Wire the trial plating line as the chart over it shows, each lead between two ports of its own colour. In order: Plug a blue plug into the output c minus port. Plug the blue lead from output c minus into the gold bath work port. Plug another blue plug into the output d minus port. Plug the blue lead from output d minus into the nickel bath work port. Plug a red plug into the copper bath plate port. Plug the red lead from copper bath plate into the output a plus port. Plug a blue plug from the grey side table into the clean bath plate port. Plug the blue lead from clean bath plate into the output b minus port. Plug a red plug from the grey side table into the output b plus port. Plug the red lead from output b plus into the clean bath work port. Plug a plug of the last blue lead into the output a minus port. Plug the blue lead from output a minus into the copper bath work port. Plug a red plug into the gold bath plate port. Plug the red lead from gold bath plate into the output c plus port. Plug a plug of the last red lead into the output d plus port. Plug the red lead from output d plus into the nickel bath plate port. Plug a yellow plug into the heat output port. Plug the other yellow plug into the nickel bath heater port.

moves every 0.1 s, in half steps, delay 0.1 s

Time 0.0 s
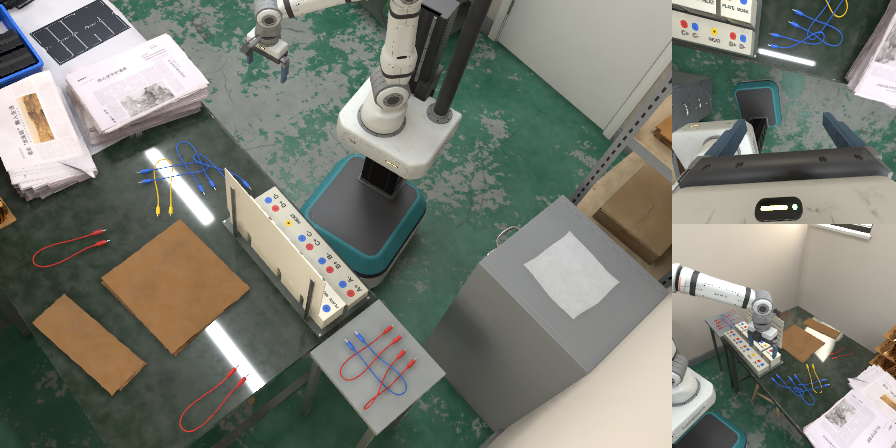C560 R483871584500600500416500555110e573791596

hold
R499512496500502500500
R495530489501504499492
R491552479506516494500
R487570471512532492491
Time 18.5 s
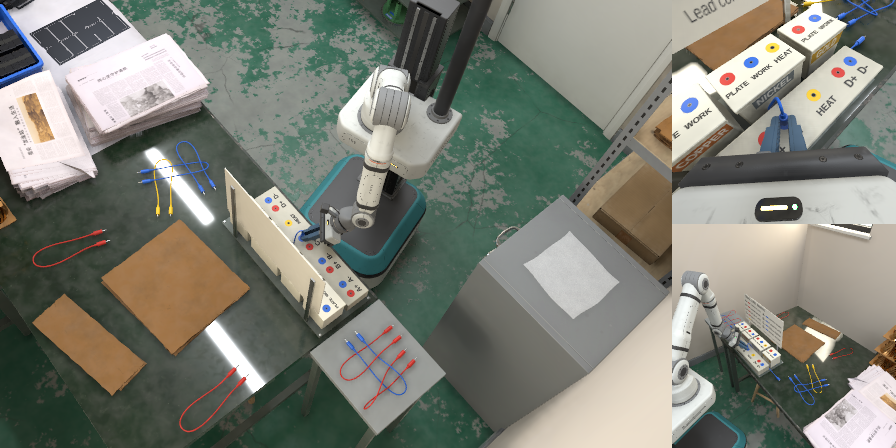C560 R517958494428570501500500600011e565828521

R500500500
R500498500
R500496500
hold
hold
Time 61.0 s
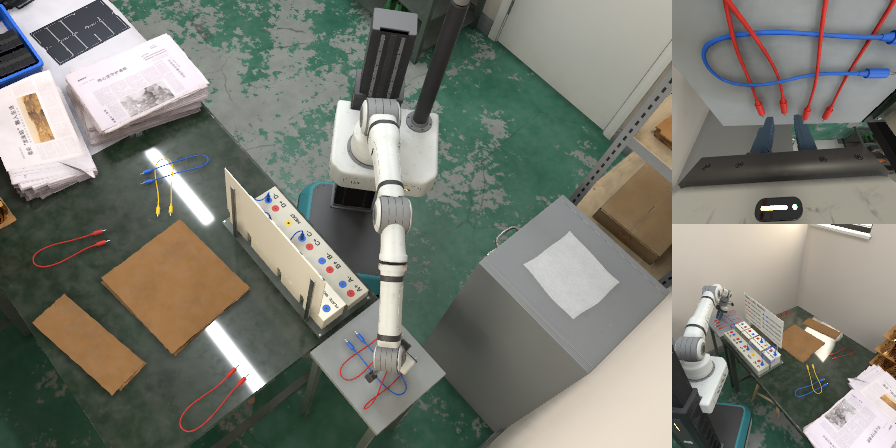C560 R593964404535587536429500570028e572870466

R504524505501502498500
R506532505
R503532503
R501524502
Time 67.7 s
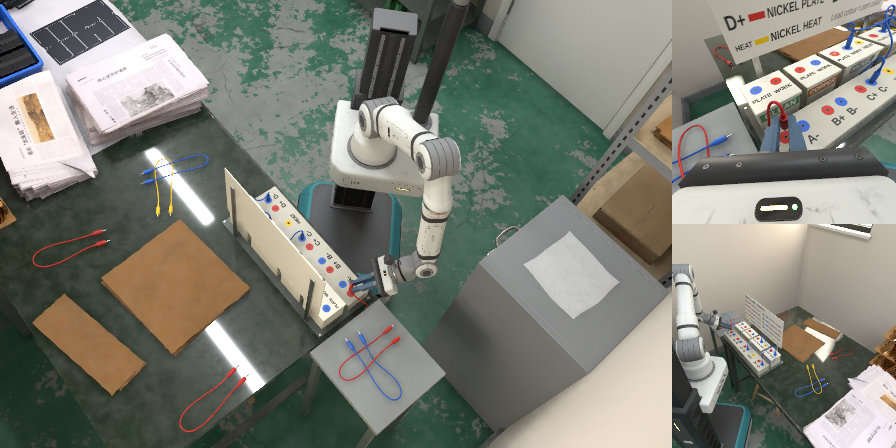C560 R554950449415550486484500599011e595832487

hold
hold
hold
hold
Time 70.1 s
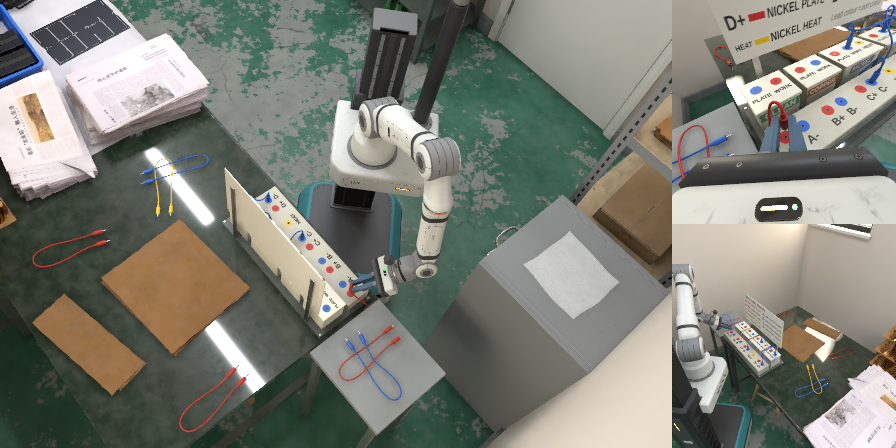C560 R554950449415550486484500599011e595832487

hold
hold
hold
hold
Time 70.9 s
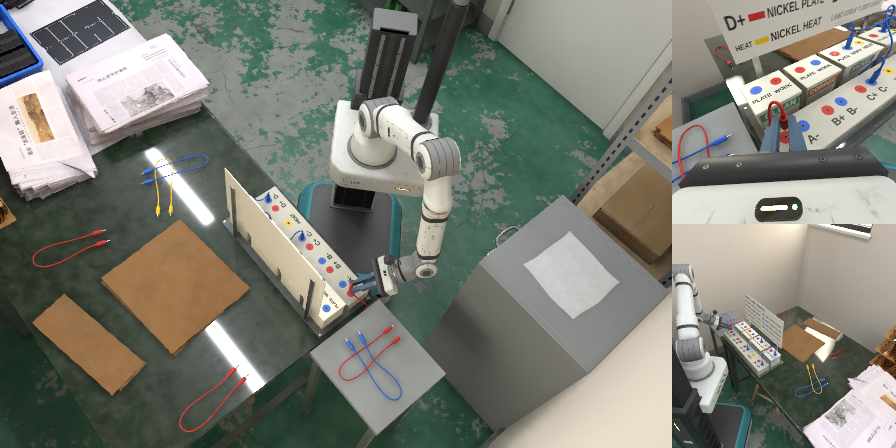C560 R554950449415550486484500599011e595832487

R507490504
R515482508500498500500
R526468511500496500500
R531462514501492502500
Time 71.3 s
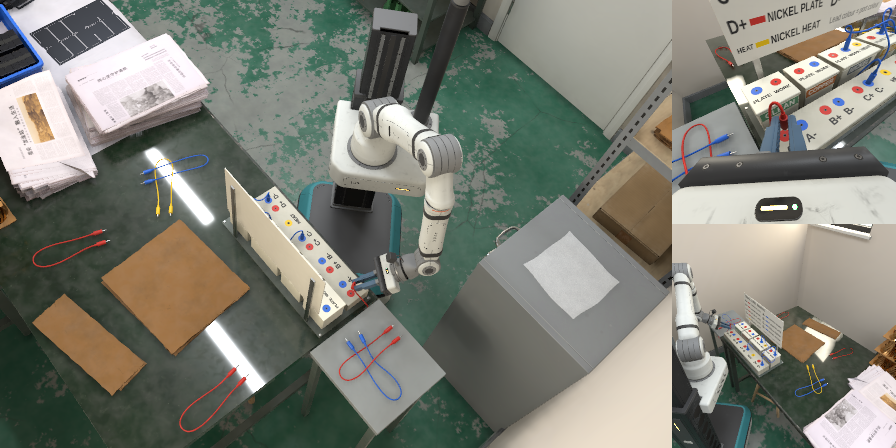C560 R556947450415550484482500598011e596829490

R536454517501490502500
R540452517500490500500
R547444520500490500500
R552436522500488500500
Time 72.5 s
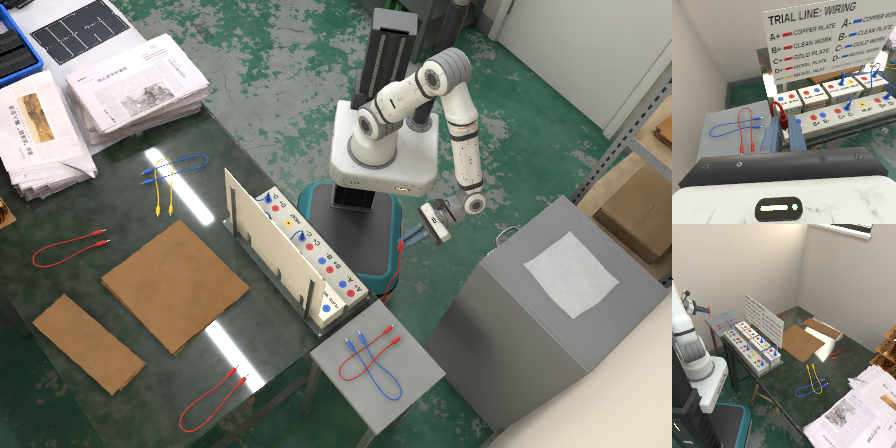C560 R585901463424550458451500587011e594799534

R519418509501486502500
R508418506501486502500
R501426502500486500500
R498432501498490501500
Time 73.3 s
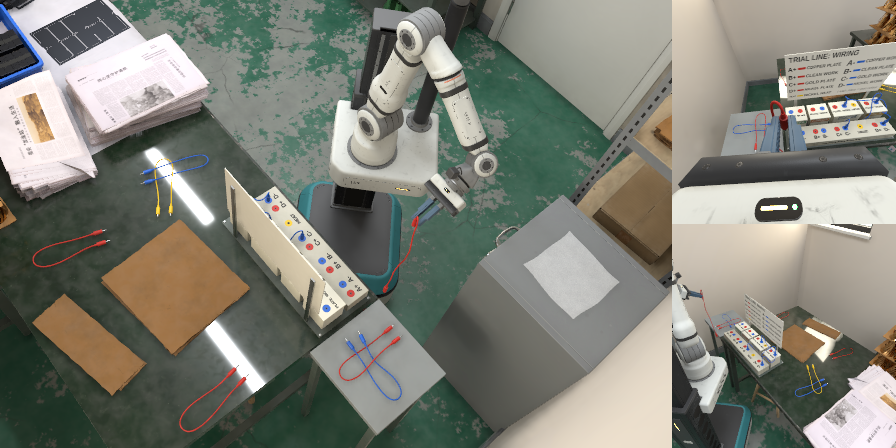C560 R588873465432550447439500579011e578792555

R500468500
R500468500500496500500
R500470500
R500474500
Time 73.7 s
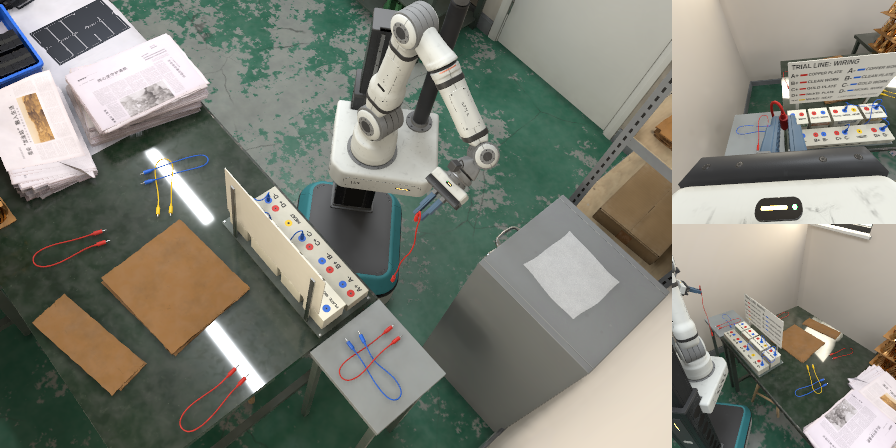C560 R588867465433550445436500577011e575791559

R500484500
hold
hold
hold
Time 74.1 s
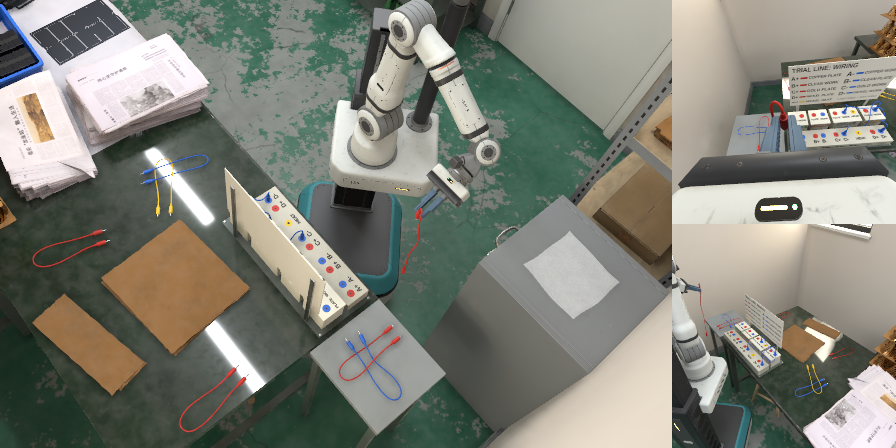C560 R588865465433550445436500577011e574791560

hold
hold
hold
hold
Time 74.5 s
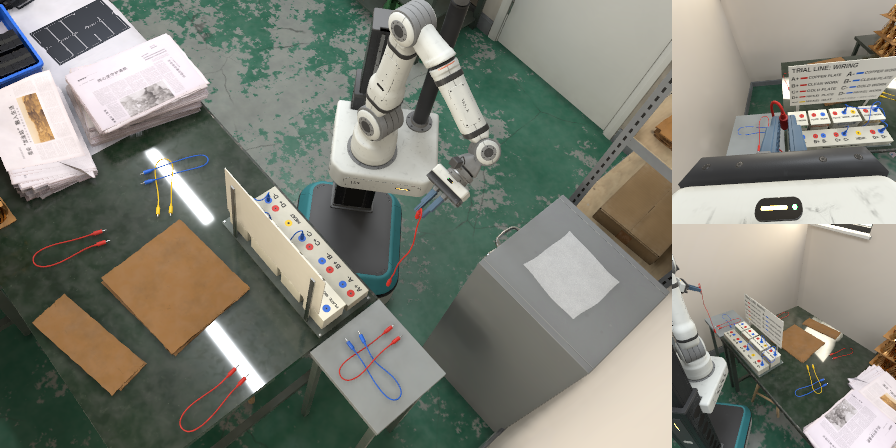C560 R588865465433550445436500577011e574791560

hold
hold
hold
hold
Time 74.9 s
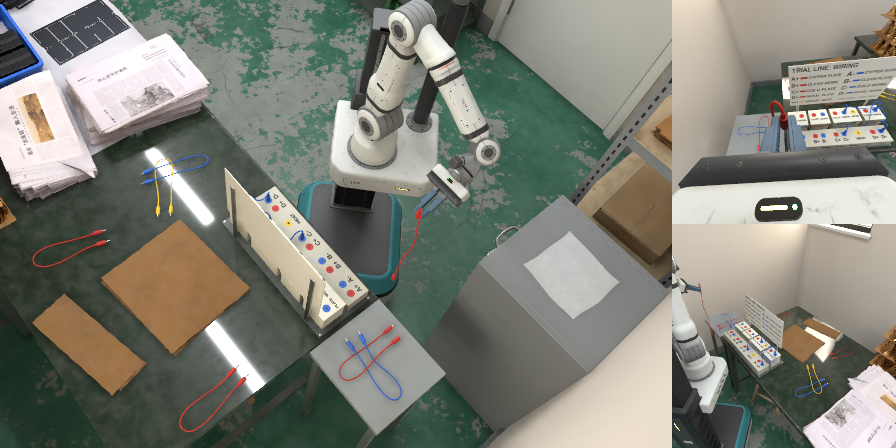C560 R588865465433550445436500577011e574791560

hold
hold
hold
hold
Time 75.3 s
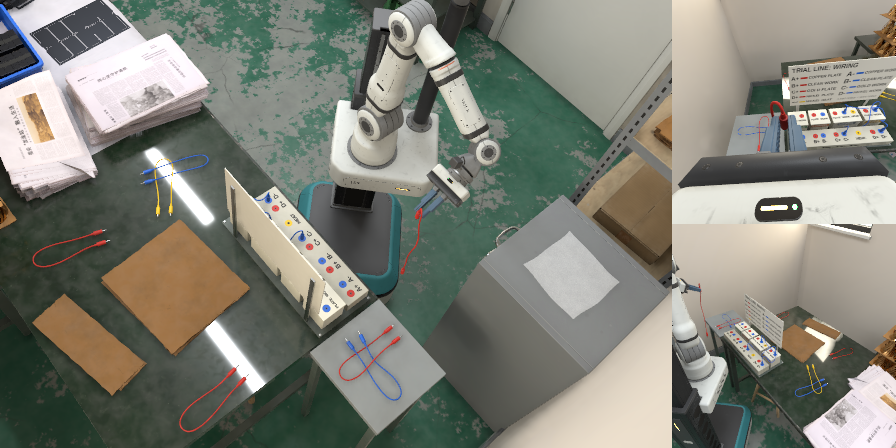C560 R588865465433550445436500577011e574791560

hold
hold
hold
hold
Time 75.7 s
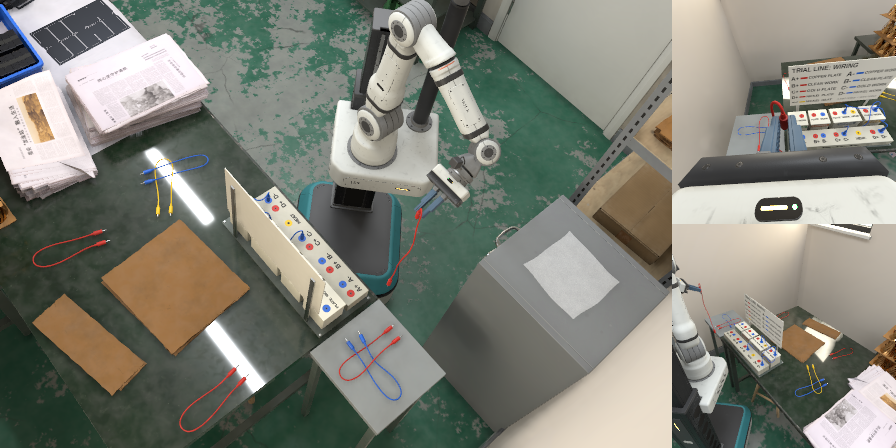C560 R588865465433550445436500577011e574791560

hold
hold
hold
hold
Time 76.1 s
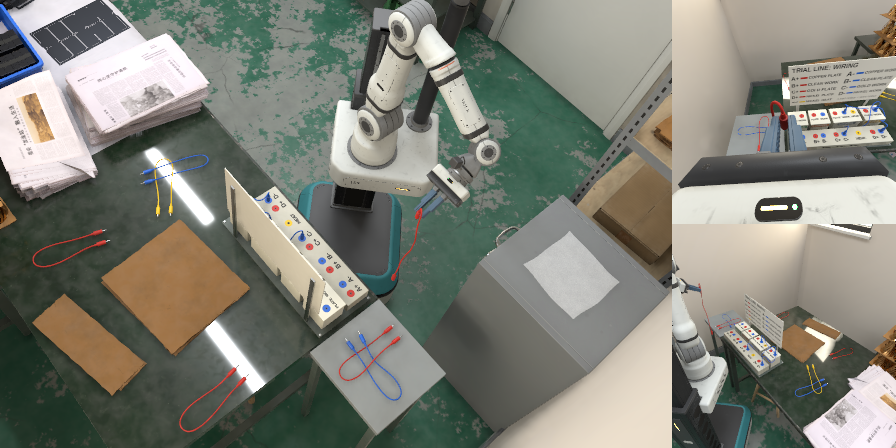C560 R588865465433550445436500577011e574791560

hold
hold
hold
hold
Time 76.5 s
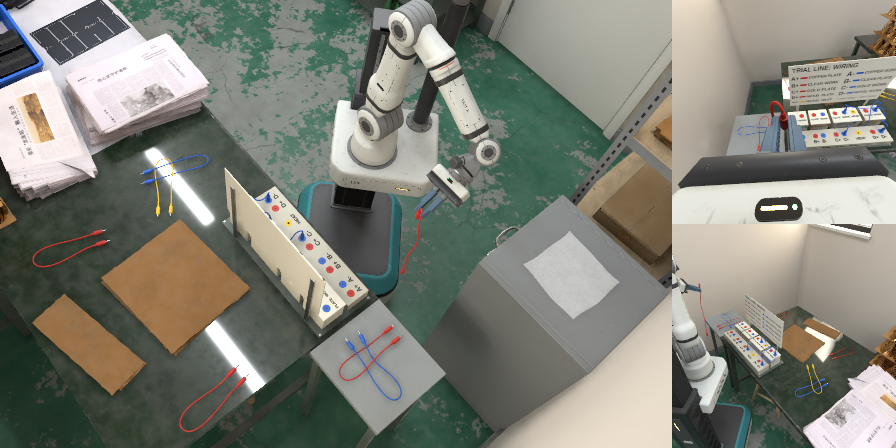C560 R588865465433550445436500577011e574791560

hold
hold
hold
hold
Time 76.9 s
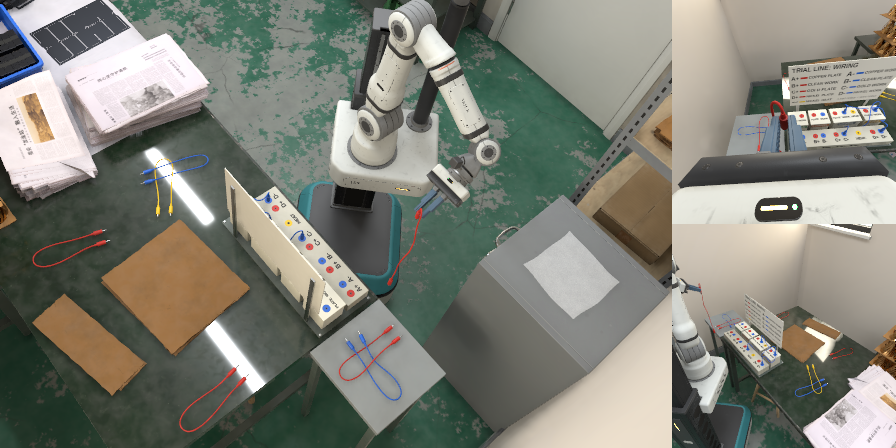C560 R588865465433550445436500577011e574791560

hold
hold
hold
hold
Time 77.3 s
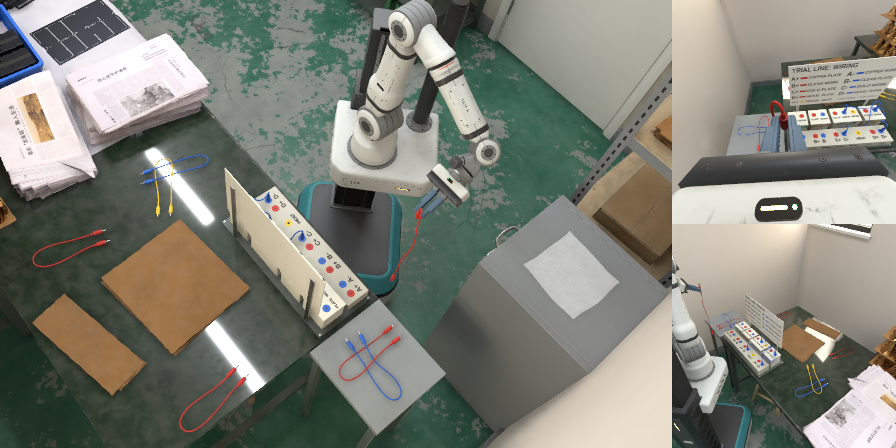C560 R588865465433550445436500577011e574791560

hold
hold
hold
hold
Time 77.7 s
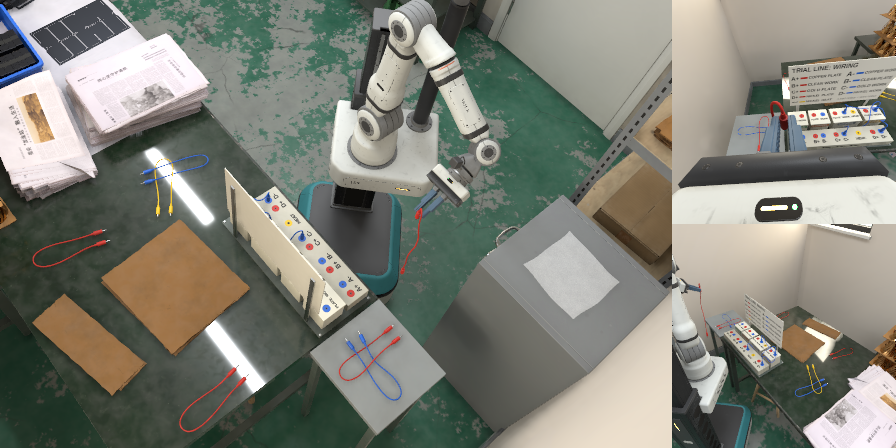C560 R588865465433550445436500577011e574791560

hold
hold
hold
hold
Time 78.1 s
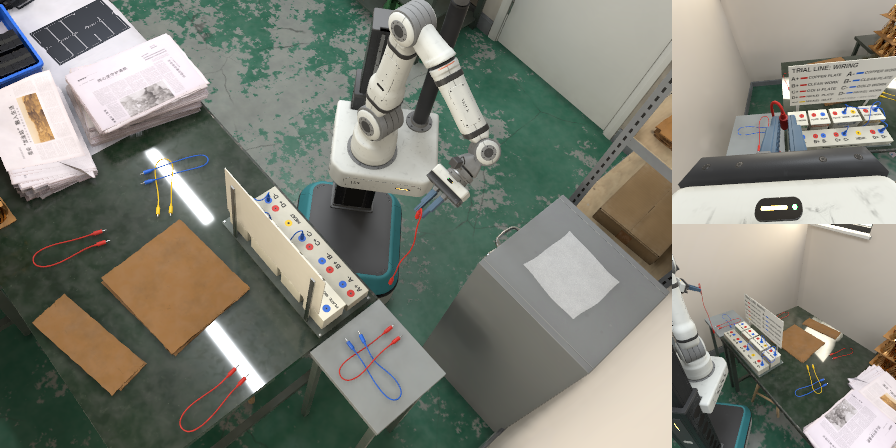C560 R588865465433550445436500577011e574791560

hold
hold
hold
hold
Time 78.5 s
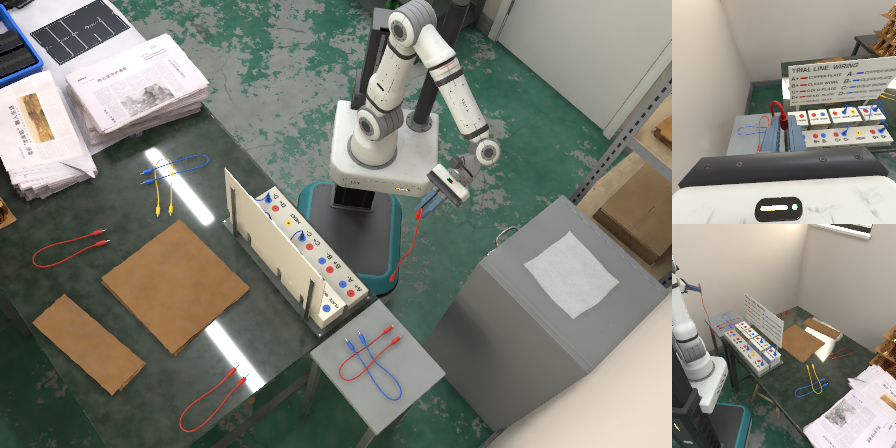C560 R588865465433550445436500577011e574791560

hold
hold
hold
hold
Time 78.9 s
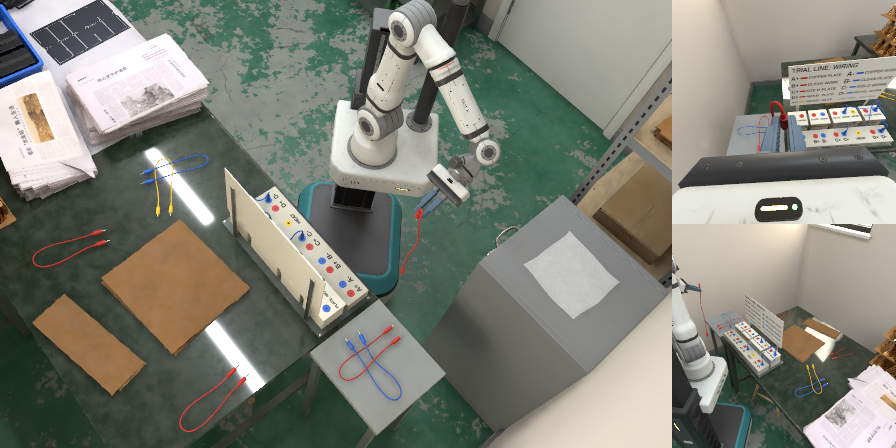C560 R588865465433550445436500577011e574791560

hold
hold
hold
hold
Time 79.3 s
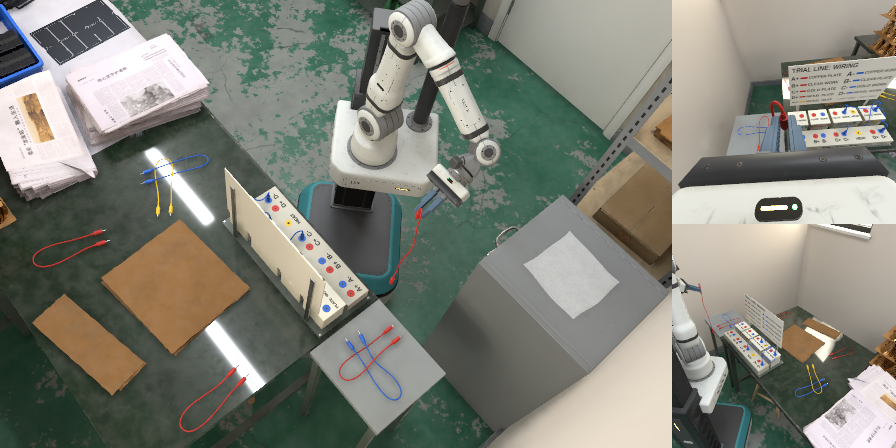C560 R588865465433550445436500577011e574791560

hold
hold
hold
hold
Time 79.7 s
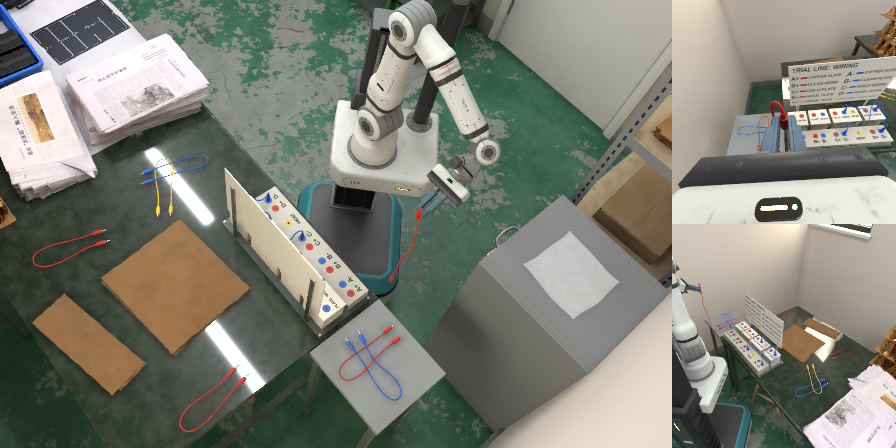C560 R588865465433550445436500577011e574791560

hold
hold
hold
hold
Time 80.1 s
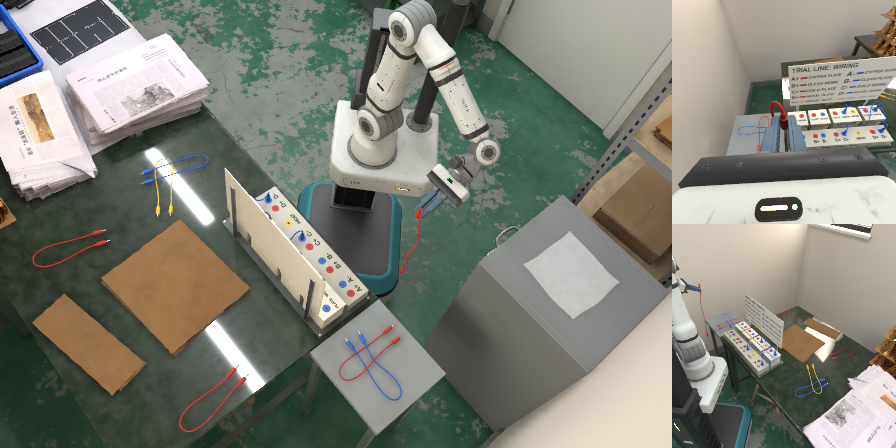C560 R588865465433550445436500577011e574791560

hold
hold
hold
hold
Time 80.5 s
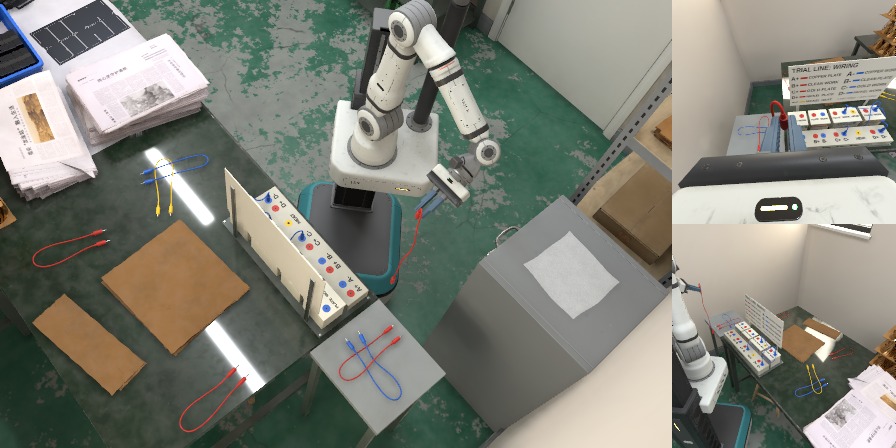C560 R588865465433550445436500577011e574791560

hold
hold
hold
hold
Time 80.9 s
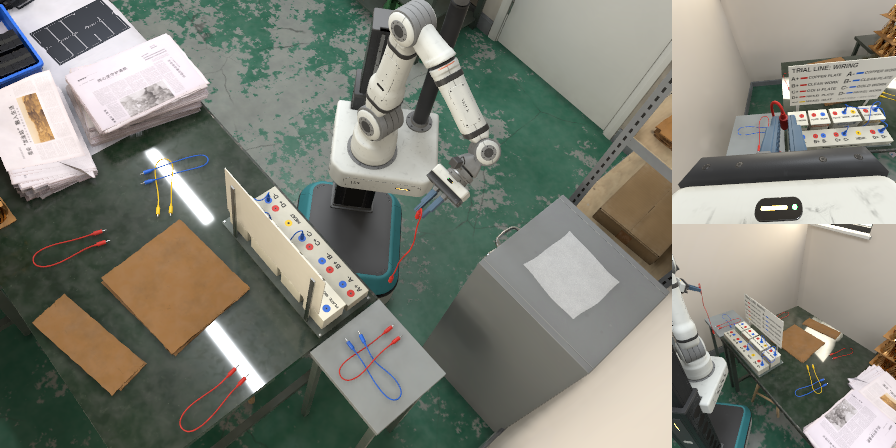C560 R588865465433550445436500577011e574791560

hold
R504498491
R508498479
R515498464500502500500
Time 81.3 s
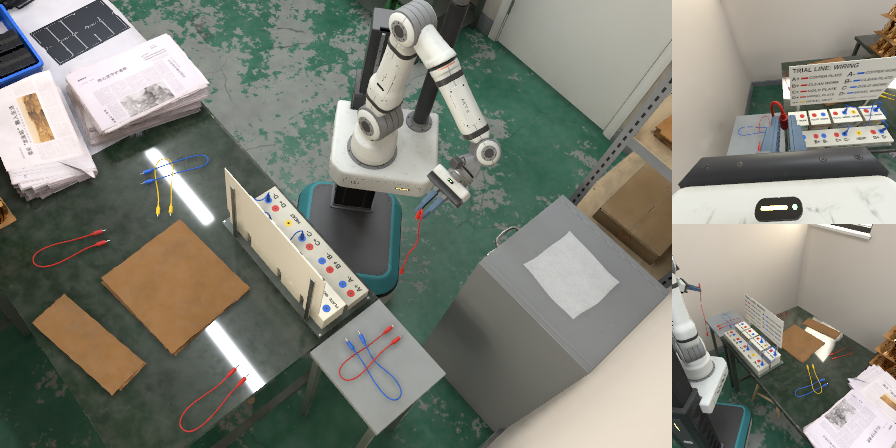C560 R588865463433550445436500577011e575791559

R520498455500504500500
R523498450498506501500
R524498445498508501500
R525498434500508500500
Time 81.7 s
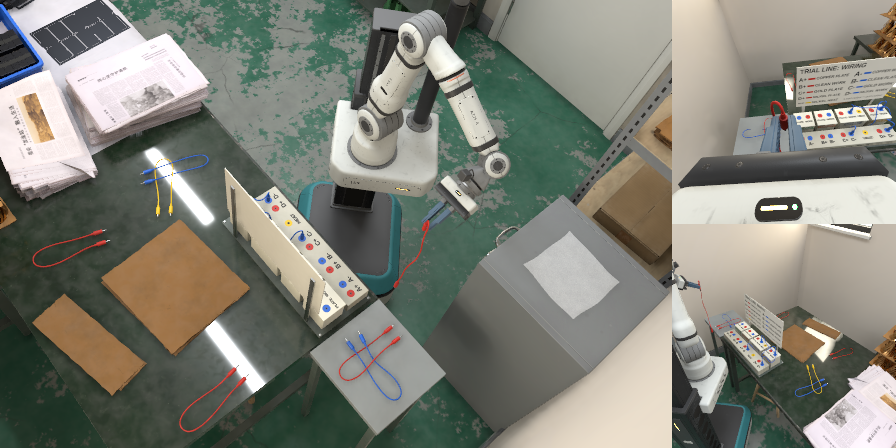C560 R593865453431550448440500580011e582793549

R523500422500510500500
R523502408500510500500
R520504396498512501500
R518506391498514501500
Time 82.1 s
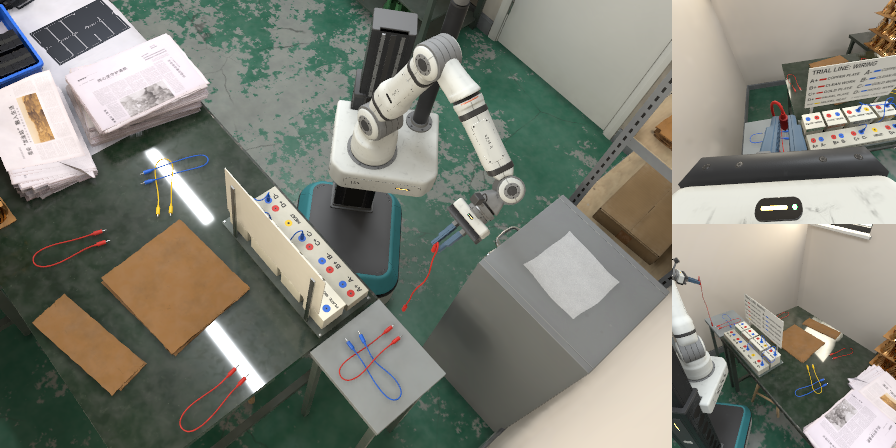C560 R598865435427550454446500584011e592799533

R518510389498516501500
R516516391500516500500
R510524397500514500500
R503530412499512502500
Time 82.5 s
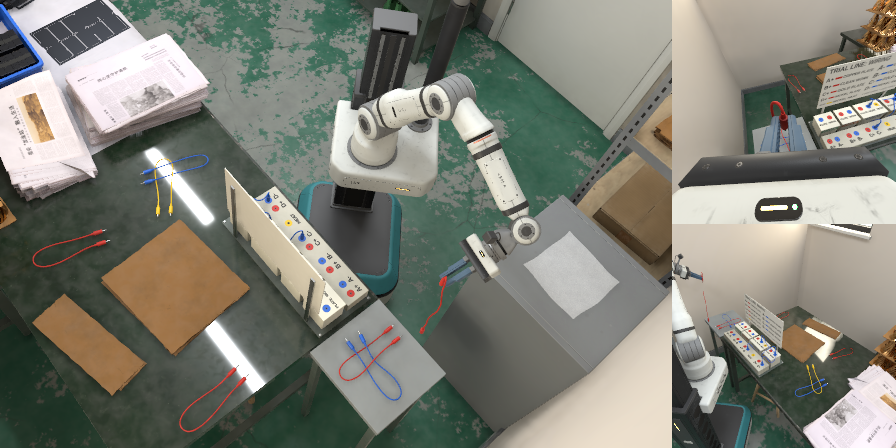C560 R601869413422550463457500590011e602812512

R499528425499510502500
R497520434498508501500
R493514442500506500500
R493518448500506500500
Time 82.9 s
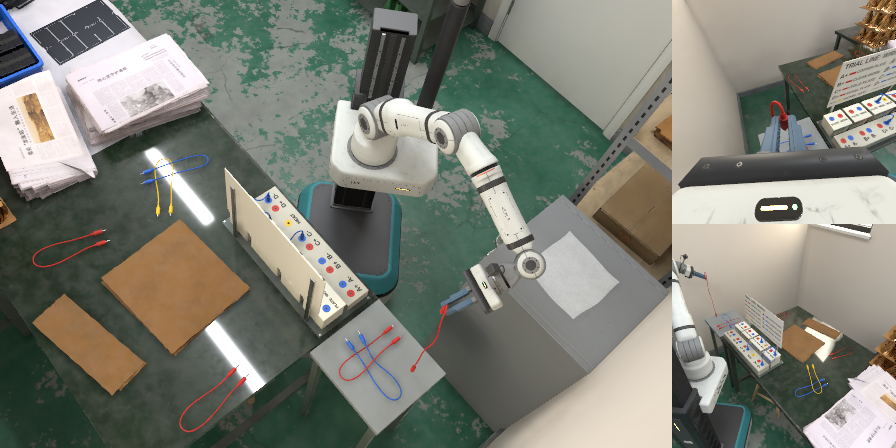C560 R600873399419550468463500593011e606825498

R496524457498506501500
R497526470498504501500
R499520484
R500510494
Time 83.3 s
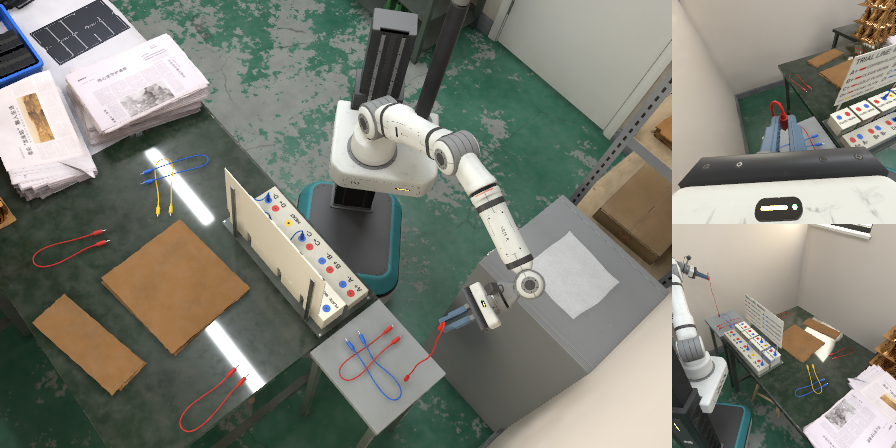C560 R600878392418550471466500594011e607833492

hold
hold
hold
R501500502
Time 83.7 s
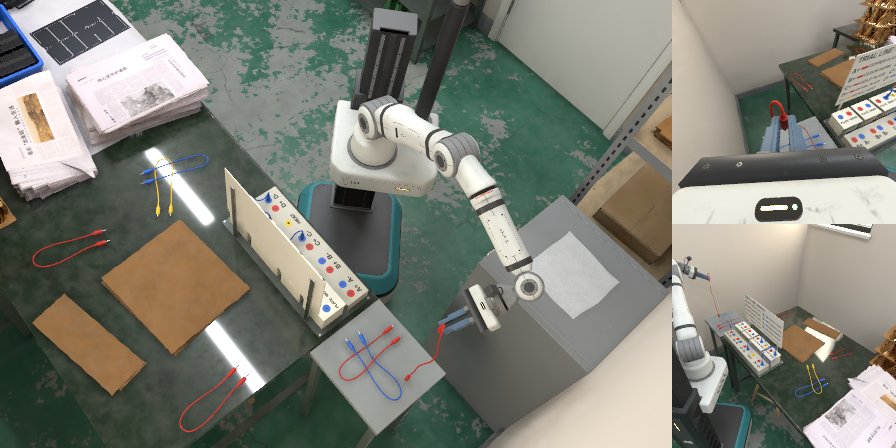C560 R600879392418550470466500594011e607833491

hold
hold
hold
hold
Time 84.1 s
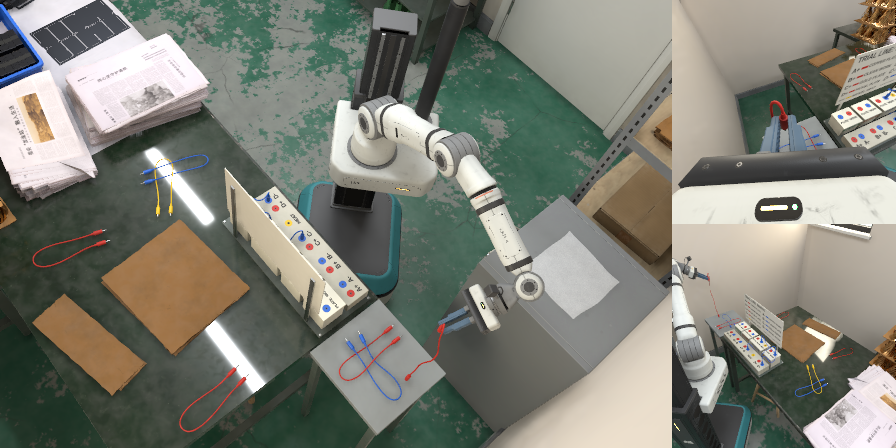C560 R600879392418550470466500594011e607833492

hold
hold
R484500515
R463504532500502500500
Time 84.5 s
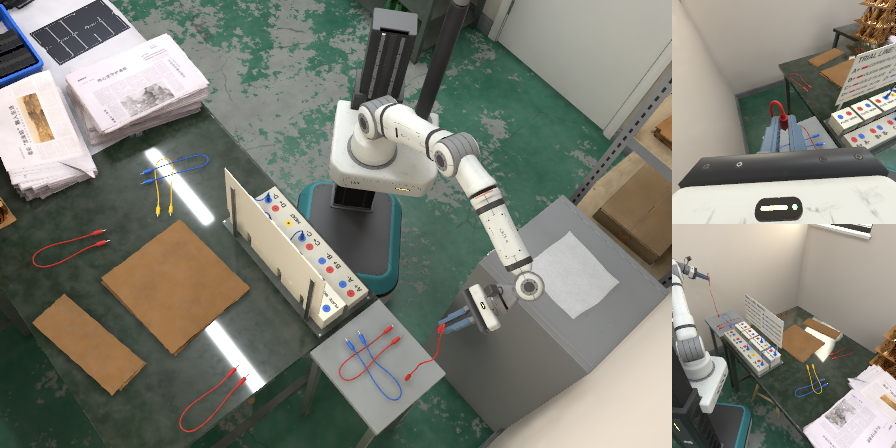C560 R599879392418549470466500594011e607832492

R434506553500504500500
R417512566500508500500
R407522575502510499500
R405532580501512498500
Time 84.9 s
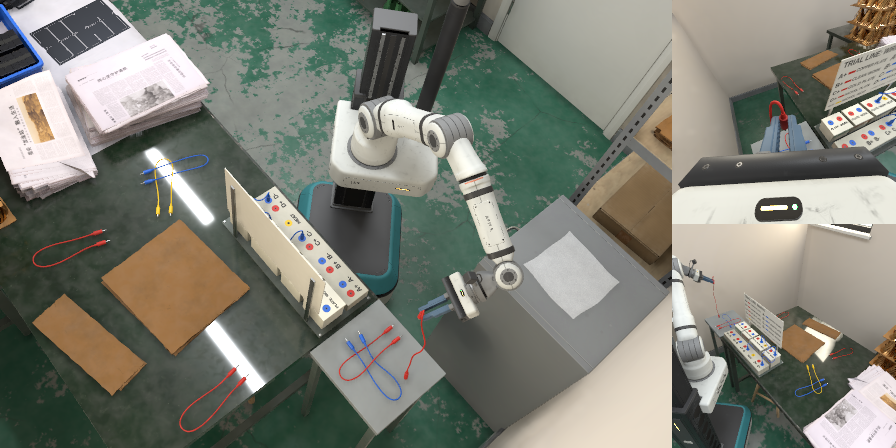C560 R583882405417549474470500595011e598819500

R405540580501512498500
R408546577500514500500
R413556573500514500500
R416566568500514500500
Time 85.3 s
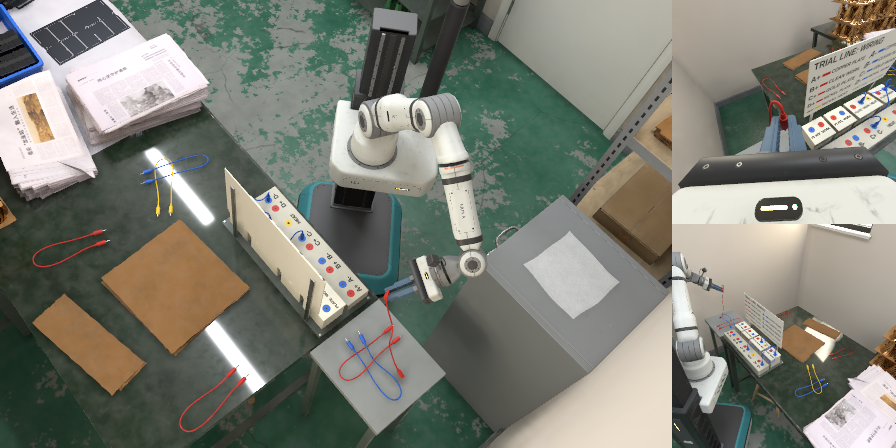C560 R564891420415550481478500598011e590812506

R417572566500512500500
R417572566502512499500
R417572564502512499500
R414572563500512500500
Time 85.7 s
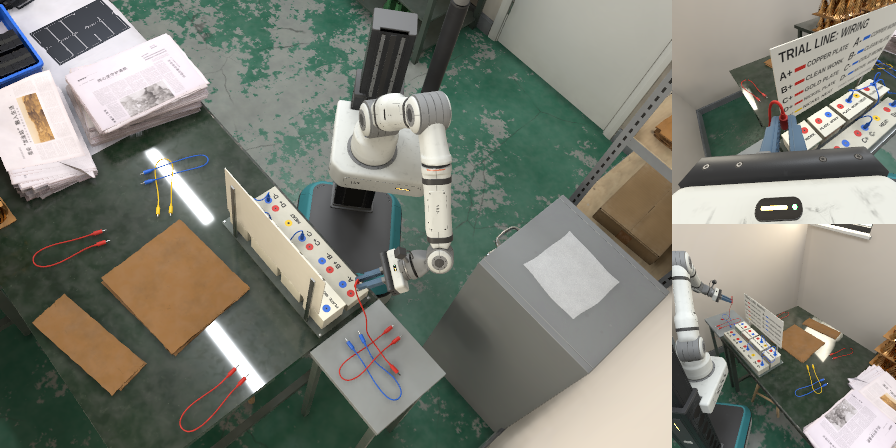C560 R547906433414550488487500599011e583811505

R414572563500512500500
R414570563500512500500
R413568561500512500500
R415572560500512500500
